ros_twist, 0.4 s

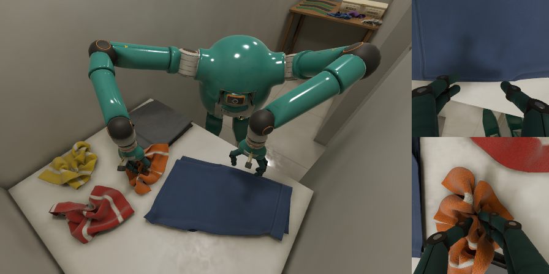R 492 -391 833, 1 -1 -100, -6 -100 1, 6, tips 0 -18 146, 12 5 147, -12 4 147. L 487 26 887, 1 -1 -100, -33 -94 1, 72, tips 0 45 146, 12 -44 147, -12 -44 147. Base. Camera 867 -114 1490, -65 -2 -76, -6 100 2

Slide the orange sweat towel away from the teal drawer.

right_twist: {linear: {x: 0.012, y: -0.006, z: 0.083}, angular: {x: 0.00, y: 0.00, z: -0.01}}
right_gripper: {position: 0.000}
right_thumb: {thumb_x: 0.000, thumb_y: 0.000, thumb_z: 0.000}
right_index: {index_x: 0.000, index_y: 0.000, index_z: 0.000}
right_middle: {middle_x: 0.000, middle_y: 0.000, middle_z: 0.000}
left_twist: {linear: {x: 0.000, y: 0.000, z: 0.000}, angular: {x: 0.00, y: 0.00, z: 0.00}}
left_gripper: {position: 0.072}
left_thumb: {thumb_x: 0.000, thumb_y: 0.000, thumb_z: 0.000}
left_index: {index_x: 0.000, index_y: 0.000, index_z: 0.000}
left_middle: {middle_x: 0.000, middle_y: 0.000, middle_z: 0.000}
cmd_vel: {linear: {x: 0.000, y: 0.000}, angular: {z: 0.000}}
